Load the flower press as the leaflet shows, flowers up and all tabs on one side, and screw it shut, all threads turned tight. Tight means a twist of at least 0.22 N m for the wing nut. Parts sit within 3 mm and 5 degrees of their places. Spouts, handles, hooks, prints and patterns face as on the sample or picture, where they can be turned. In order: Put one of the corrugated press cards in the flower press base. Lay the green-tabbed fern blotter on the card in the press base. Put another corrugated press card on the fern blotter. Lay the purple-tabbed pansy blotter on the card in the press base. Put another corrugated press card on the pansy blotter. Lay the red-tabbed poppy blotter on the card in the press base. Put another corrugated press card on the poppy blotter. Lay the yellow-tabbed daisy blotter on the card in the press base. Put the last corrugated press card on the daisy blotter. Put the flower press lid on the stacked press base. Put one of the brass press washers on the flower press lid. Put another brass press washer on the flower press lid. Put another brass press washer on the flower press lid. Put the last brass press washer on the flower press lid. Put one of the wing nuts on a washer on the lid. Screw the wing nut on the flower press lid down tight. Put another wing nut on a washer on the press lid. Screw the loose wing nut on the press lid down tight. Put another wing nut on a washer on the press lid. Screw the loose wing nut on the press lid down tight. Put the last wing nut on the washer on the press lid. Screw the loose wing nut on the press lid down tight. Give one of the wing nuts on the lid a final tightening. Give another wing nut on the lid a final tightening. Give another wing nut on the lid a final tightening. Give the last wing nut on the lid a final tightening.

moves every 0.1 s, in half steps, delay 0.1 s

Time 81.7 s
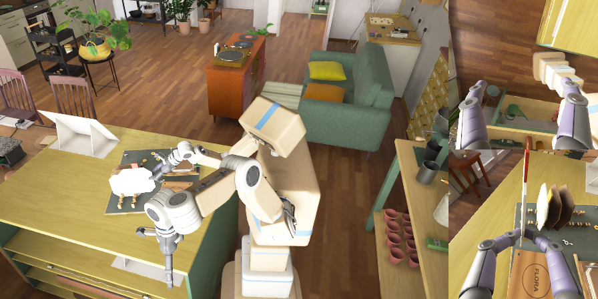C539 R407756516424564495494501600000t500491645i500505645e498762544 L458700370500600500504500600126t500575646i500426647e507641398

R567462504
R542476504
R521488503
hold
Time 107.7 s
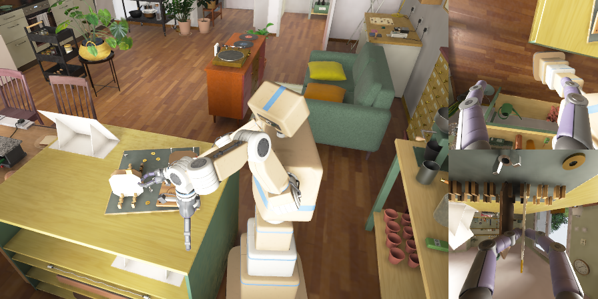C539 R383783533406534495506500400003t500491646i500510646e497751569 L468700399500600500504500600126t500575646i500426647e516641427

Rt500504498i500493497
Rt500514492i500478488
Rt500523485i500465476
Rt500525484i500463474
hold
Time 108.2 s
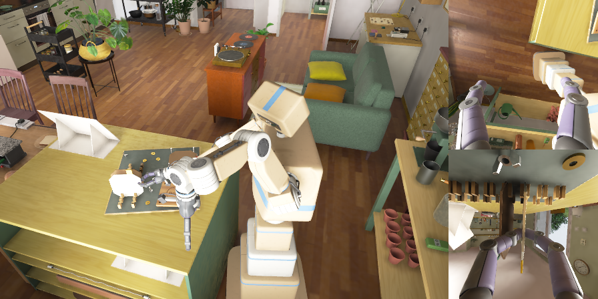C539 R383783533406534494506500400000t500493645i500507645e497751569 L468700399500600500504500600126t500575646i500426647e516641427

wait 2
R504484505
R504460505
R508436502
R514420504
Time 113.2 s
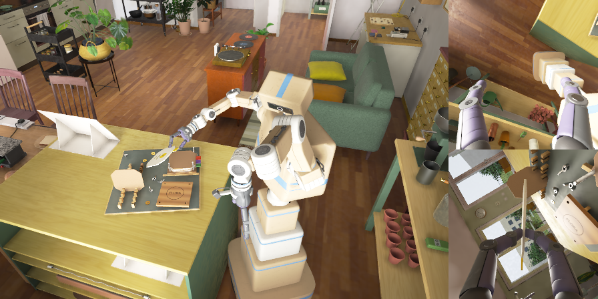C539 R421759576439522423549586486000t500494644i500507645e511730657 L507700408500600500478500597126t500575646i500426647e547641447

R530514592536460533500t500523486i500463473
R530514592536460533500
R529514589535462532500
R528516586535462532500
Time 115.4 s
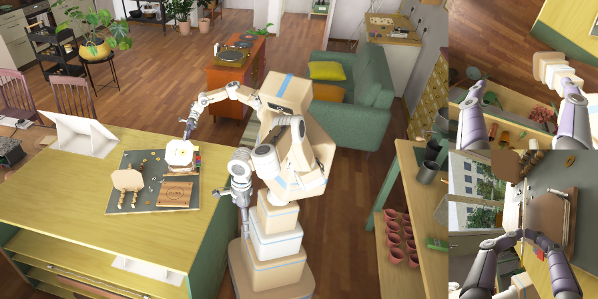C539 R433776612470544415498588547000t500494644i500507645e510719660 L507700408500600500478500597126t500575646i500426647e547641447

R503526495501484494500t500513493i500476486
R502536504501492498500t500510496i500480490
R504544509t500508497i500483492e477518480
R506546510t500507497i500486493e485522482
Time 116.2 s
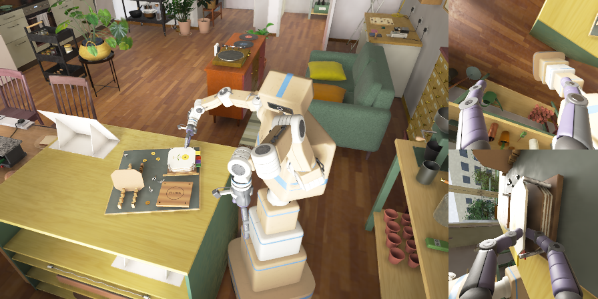C539 R434790613480545413497588547000t500492645i500508646e499725650 L507700408500600500478500597126t500575646i500426647e547641447

Rt500503499i500490495
hold
Rt500502499i500492496
Rt500501500i500497499
Rt500499500i500501500
Rt500497500i500503500
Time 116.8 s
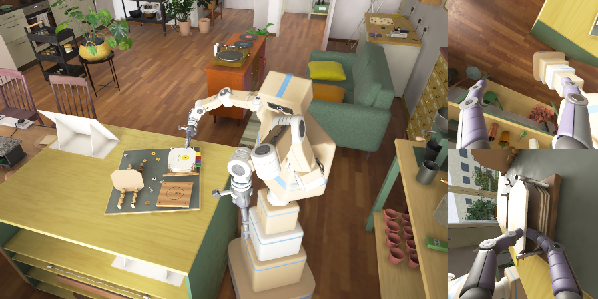C539 R434791613480545413497588547001t500492645i500510647e499726650 L507700408500600500478500597126t500575646i500426647e547641447

Rt500495500i500505500
Rt500493500i500505499
Ri500503500
hold
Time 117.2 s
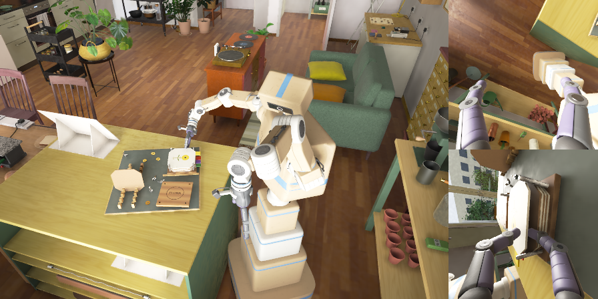C539 R434791613480545413497588547012t500486645i500515647e499726650 L507700408500600500478500597126t500575646i500426647e547641447

R503496499
R501496505t500500501
R502496513
R502494520
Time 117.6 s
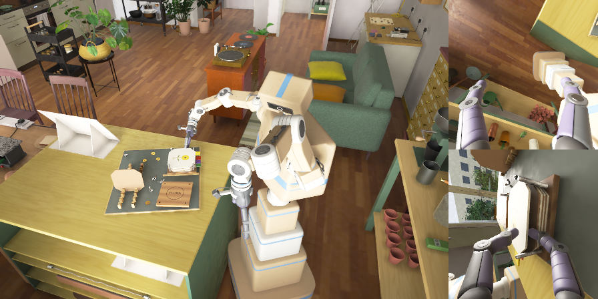C539 R434791614480545413497588547015t500484646i500515647e499726650 L507700408500600500478500597126t500575646i500426647e547641447

R502488524
R501462526
R500436523499502497500
R496420502493512491500
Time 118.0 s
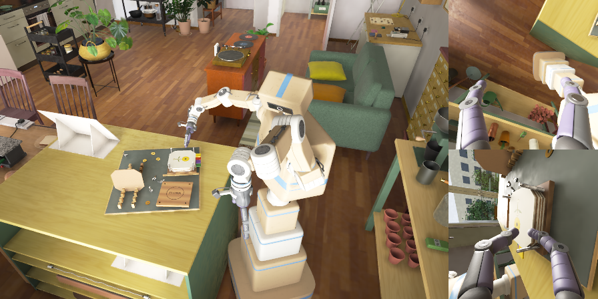C539 R434787620480545413497588547015t500484646i500515647e498724650 L507700408500600500478500597126t500575646i500426647e547641447

R488422477486524485500
R482448452478534478500
R477474440474542473500
R473490435473546470500
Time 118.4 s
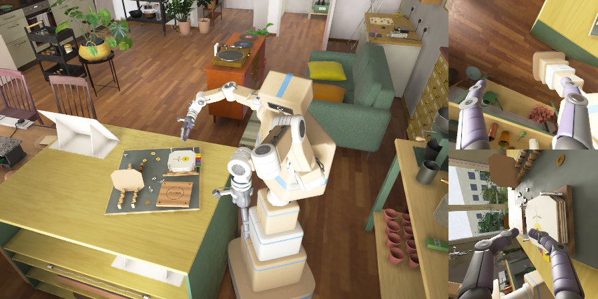C539 R431775616472540413512591538015t500484646i500515647e505719657 L507700408500600500478500597126t500575646i500426647e547641447

R473492435473548470500e538528515
R473494431471548471500
R473494431470548473500
R472496433472548472500
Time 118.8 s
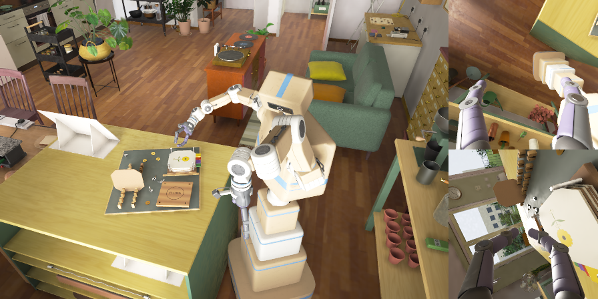C539 R423773601450532420543590509015t500484646i500515647e513725660 L507700408500600500477500597126t500575646i500426647e547641447

R473498431472548472500
R473498431472548472500
R474498429471548471500
R473496431472548469500
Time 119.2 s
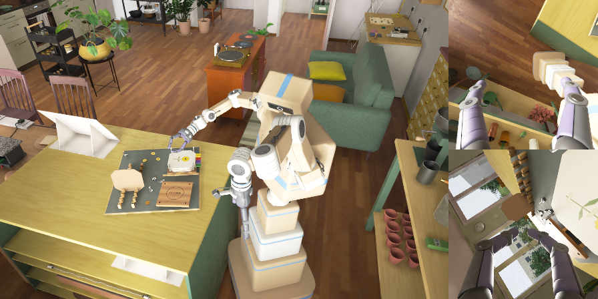C539 R417773588431530434558578475015t500484646i500515647e514732658 L507700408500600500478500597126t500575646i500426647e547641447

R473496431473548470500
R472494433475546471500
R470494432473546470500
R470496432473546470500
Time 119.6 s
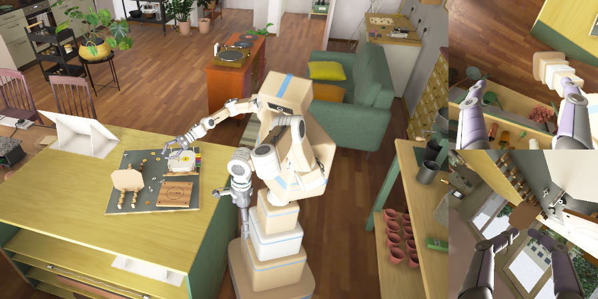C539 R410773574419535453558556442015t500484646i500515647e508742649 L507700408500600500478500597126t500575646i500426647e547641447

R472496433473548470500
R470494432473548470500
R471494434475546471500
R469494433475546471500
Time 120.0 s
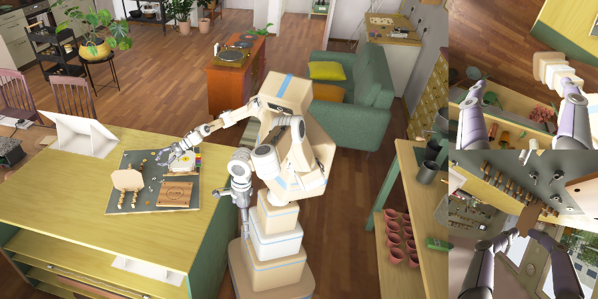C539 R403773560415545472544531416015t500484646i500515647e499751631 L507700408500600500478500597126t500575646i500426647e547641447

R468496435473548470500
R464500435473546470500
R458506438475544471500
R457516454483530481500
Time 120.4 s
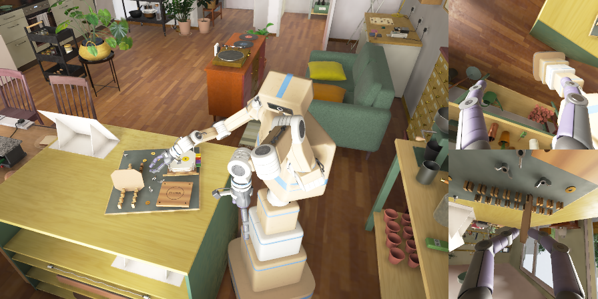C539 R396773547420559489518506402015t500484646i500515647e489753605 L507700408500600500478500597126t500575646i500426647e547641447

R463520476492518490500
R477514496
R491504504498502499500
hold
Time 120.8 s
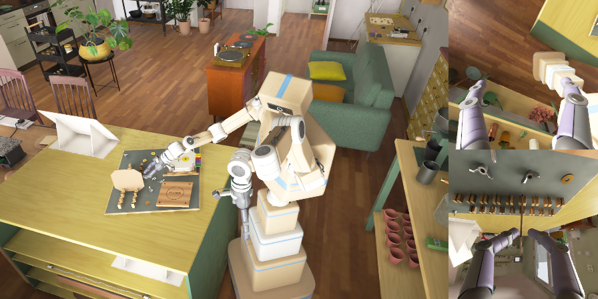C539 R389777542424564495506500400015t500484646i500515647e485746590 L507700408500600500478500597126t500575646i500426647e547641447

hold
hold
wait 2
R502498508
hold
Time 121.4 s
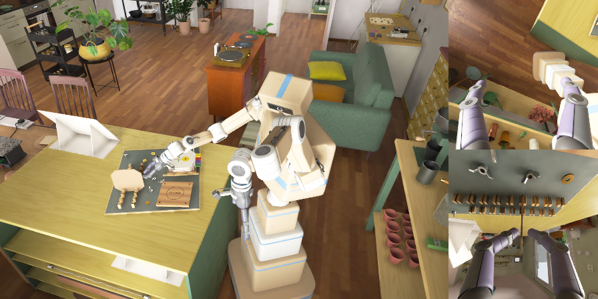C539 R389777542424565495506499400015t500484646i500515647e485746590 L507700408500600500478500597126t500575646i500426647e547641447

hold
hold
R487510502
R474522501502500501500
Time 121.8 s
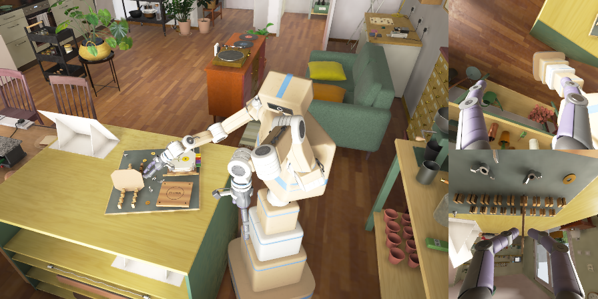C539 R389777543424565495506499400015t500484646i500515647e485747591 L507700408500600500478500597126t500575646i500426647e547641447

R469524501
R474518501
R487510502
R498502503
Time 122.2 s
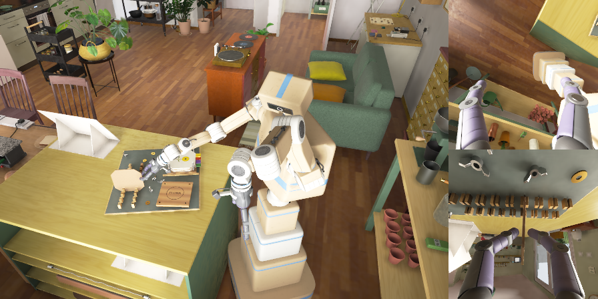C539 R383782542424564495506500400015t500484646i500515647e483742586 L507700408500600500478500597126t500575646i500426647e547641447

hold
hold
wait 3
R504496500
hold
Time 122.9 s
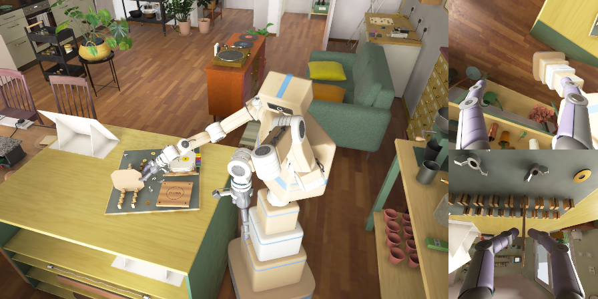C539 R382783543424564495506500400015t500484646i500515647e483742585 L507700408500600500478500597126t500575646i500426647e547641447

hold
hold
Rt500506500i500494500
hold
Rt500506500i500494500
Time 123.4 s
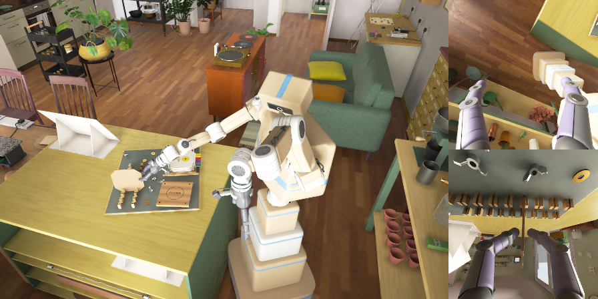C539 R382783542424564495506500400010t500487646i500513647e483742585 L507700408500600500478500597126t500575646i500426647e547641447

Rt500506500i500494500
Rt500505500i500494500
Rt500510495i500484492
Rt500519488i500470481
Rt500527481i500461470
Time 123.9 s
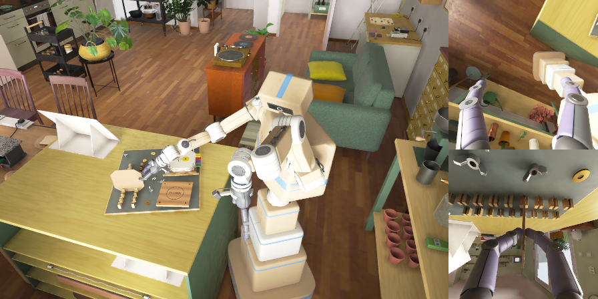C539 R382783542424564495506500400000t500492647i500509648e483742585 L507700408500600500478500597126t500575646i500426647e547641447

Rt500526483i500463473
Rt500527483i500462473
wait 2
R502482504
R502456504
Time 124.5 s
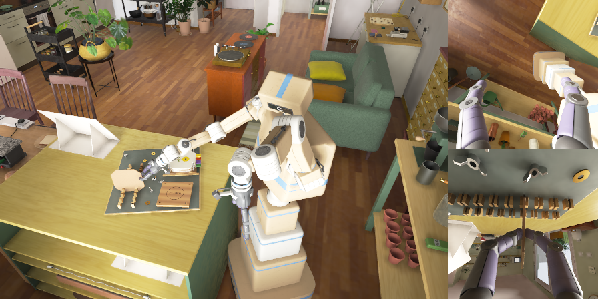C539 R382783542424564495507500400000t500493645i500507646e483742585 L507700408500600500478500597126t500575646i500426647e547641447

R510428503
R521412503
R543410509503498502500
R566418518509492505500
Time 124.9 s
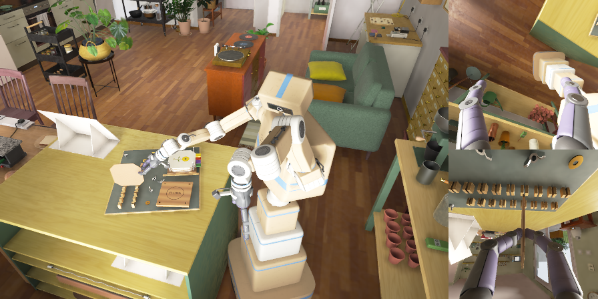C539 R384771542423564495507500400000t500493645i500507646e482741588 L507700408500600501478500597126t500575646i500426647e547641447

R576440537519482511500
R567468556528470519500
R554490566537462524500
R547504569542458527500
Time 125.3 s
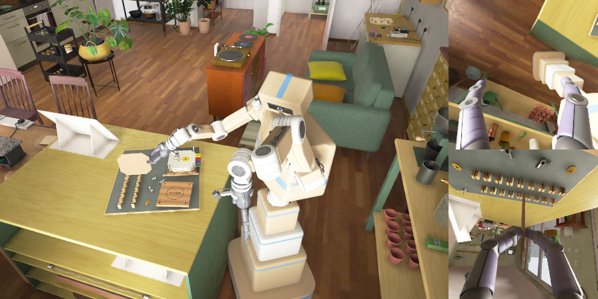C539 R397758549419559493518513402000t500493645i500507646e486749600 L507700408500600501478499597126t500575646i500426647e547641447

R543510569542458527500
R539512567540458526500
R540510565540458526500
R541512568540456526500
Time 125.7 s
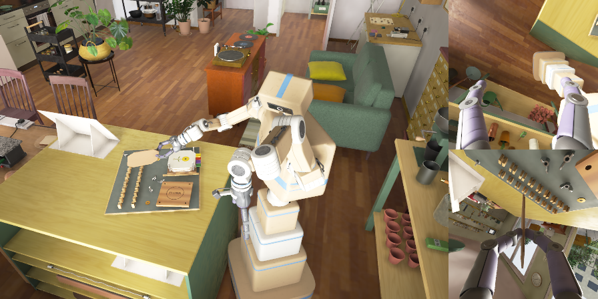C539 R405759562413546484538544419000t500493645i500507646e494750625 L507700408500600501478500597126t500575646i500426647e547641447

R539512567539456528500
R539510567539456528500
R538508566539458528500
R536506565539460528500
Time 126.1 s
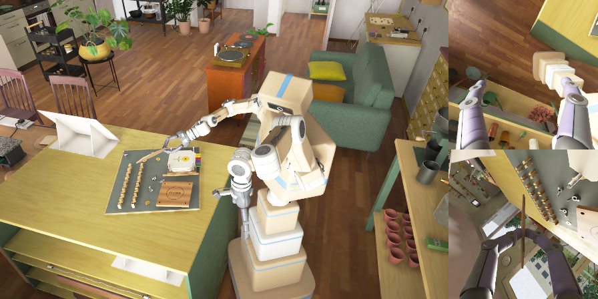C539 R413762576412535468547572449000t500493645i500507646e505740649 L507700408500600500478500597126t500575646i500426647e547641447

R538508566539458528500
R538508566539458528500
R537506563538460527500
R535506562538460527500
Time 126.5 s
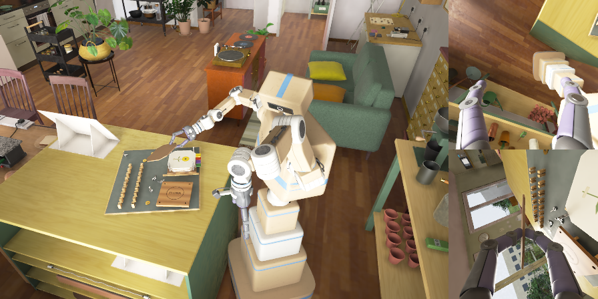C539 R420764589417530452541590486000t500493645i500507646e517726662 L507700408500600500478500597126t500575646i500426647e547641447

R537506563540458526500
R537506563539458528500
R537510563539458528500
R536518561538460527500
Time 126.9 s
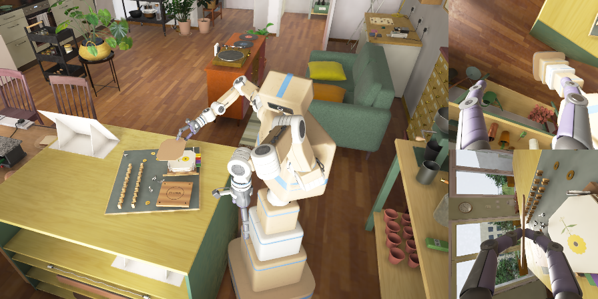C539 R428765602428531438522595522000t500493645i500507646e523714667 L507700408500600500478500597126t500575646i500426647e547641447

R530528548532466521500
R522542527521478512500
R512538507510488506500
hold
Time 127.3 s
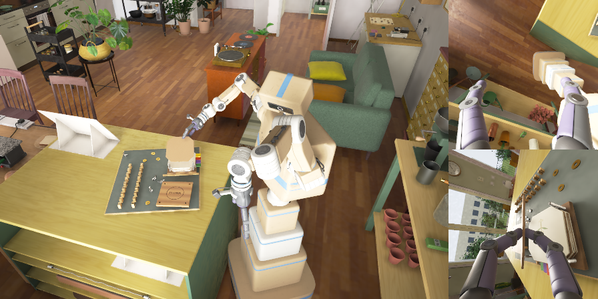C539 R434772612438536430500589545000t500493645i500507646e524711667 L507700408500600500478500597126t500575646i500426647e547641447

hold
hold
hold
hold
hold
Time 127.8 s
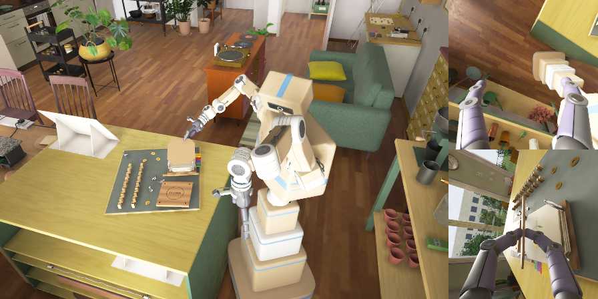C539 R434775612439536429498588547000t500493645i500507646e523713667 L507700408500600500478500597126t500575646i500426647e547641447

R502496497
hold
R502496497
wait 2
R503506490501500503500t500524486i500464475
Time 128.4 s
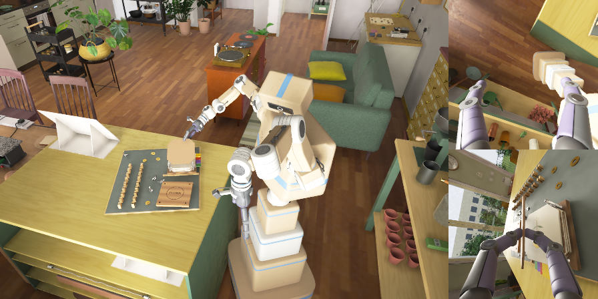C539 R434775612439536429498588547000t500493645i500507646e523713667 L507700408500600500478500597126t500575646i500426647e547641447

R505518484t500518491i500472483
R504532489502498501500t500514493i500477487
R503540499t500512495i500481490
R502544508t500510495i500484492
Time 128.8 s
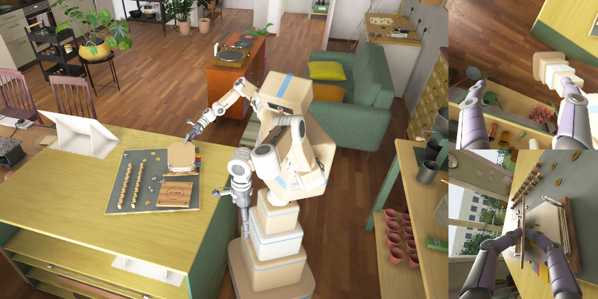C539 R434780610440536429497588547000t500493646i500507646e523717666 L507700408500600500478500597126t500575646i500426647e547641447

R503546511t500509496i500486493
R502540508t500508497i500487494
R502530504t500507497i500487494
R504518500t500506498i500488495
